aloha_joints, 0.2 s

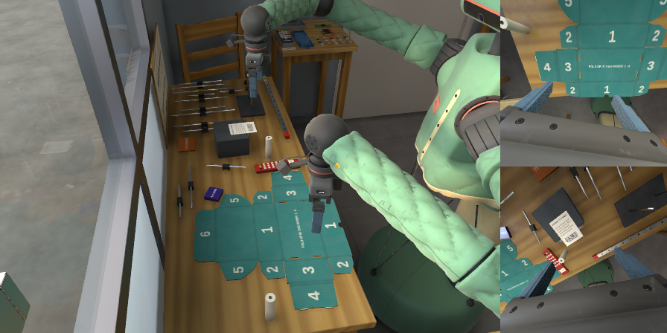R joints 105 28 -87 99 -76 97 -107, 740 5 1001, 0 0 -100, 0 -100 0, 110. L joints 140 87 -123 128 102 -102 42, 517 490 947, 0 0 -100, 0 -100 0, 110. Torso joints 464. Camera 549 1139 1601, 15 -76 -64, -98 -17 -2
[2.450, 1.525, -2.139, 2.237, 1.787, -1.788, 0.726, 1.00, 1.826, 0.481, -1.518, 1.729, -1.325, 1.697, -1.872, 1.00, 0.464]

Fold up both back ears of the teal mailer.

[2.450, 1.525, -2.139, 2.236, 1.788, -1.789, 0.724, 0.64, 1.825, 0.479, -1.519, 1.727, -1.325, 1.698, -1.871, 0.64, 0.464]
